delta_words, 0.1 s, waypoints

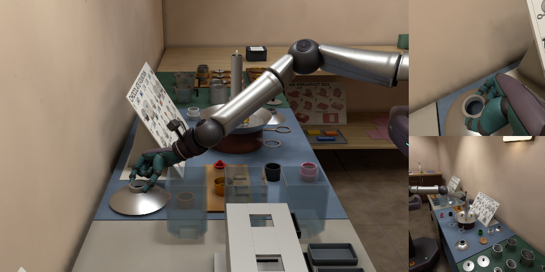R -185 591 1066, -50 70 -50, -71 0 70, 28, tips 15 16 124, 14 75 125, 6 44 67, -9 40 59, -21 40 54. Base. Camera 642, 0 39 92, 100 1 0

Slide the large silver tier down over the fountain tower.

R right 20 up 54 tipaway 0 close 15t502527494i504474493m500500498r499501498l500500499 B500500500
